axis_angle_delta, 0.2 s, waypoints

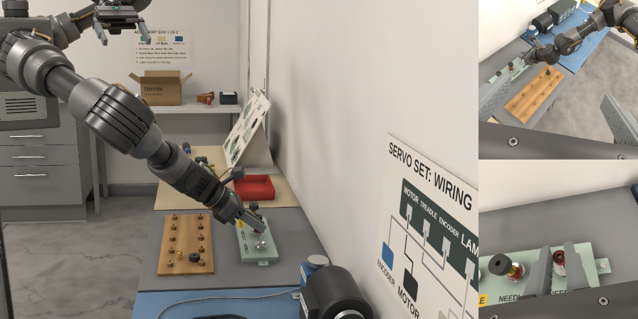R 570 -456 879, 78 -16 -61, -20 -98 0, 16. L 320 -107 1310, 16 -80 -58, -98 -20 0, 110. Camera 112 -1526 1389, 34 90 -28, 94 -35 1

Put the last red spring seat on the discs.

right position: 0.0 0.0 -0.5; rotation: -0.52 -0.58 0.63 0.2; gripper: 1.1
left position: 0.0 0.0 0.0
